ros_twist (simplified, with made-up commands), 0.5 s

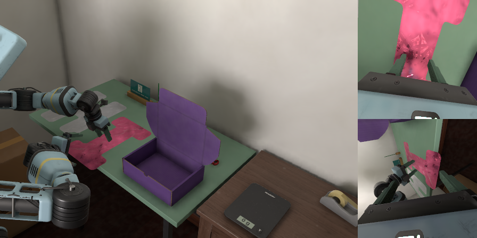R 469 1 132, 70 51 -50, -40 -30 -87, 110. L 630 155 40, 28 0 -96, 38 -92 11, 57. Base. Camera 279 -1079 1000, 42 71 -56, 87 -48 5

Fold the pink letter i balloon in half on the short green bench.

right_twist: {linear: {x: 0.000, y: 0.000, z: 0.000}, angular: {x: 0.00, y: 0.00, z: 0.00}}
right_gripper: {position: 0.110}
left_twist: {linear: {x: -0.081, y: 0.018, z: 0.055}, angular: {x: -0.55, y: -0.20, z: 0.31}}
left_gripper: {position: 0.057}
cmd_vel: {linear: {x: 0.000, y: 0.000}, angular: {z: 0.000}}
